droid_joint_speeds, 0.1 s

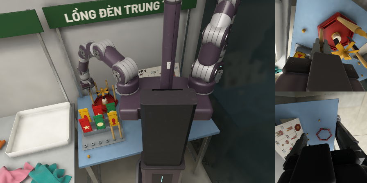R joints 32 16 12 141 1 11 36, 261 -310 384, 0 0 -100, -93 -38 0, 94. L joints 48 69 28 54 0 29 -18, 369 529 142, -1 -1 -100, 50 -86 1, 13. Torso joints 965. Base. Camera -665 77 1140, 72 6 -69, 4 -100 -5

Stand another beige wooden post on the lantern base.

[-0.01, 0.01, 0.00, -0.01, -0.01, 0.00, 0.02, 0.00, -0.01, 0.02, -0.02, -0.02, 0.00, 0.03, 0.01, 1.00, 0.000, 0.000, 0.000, 0.00]
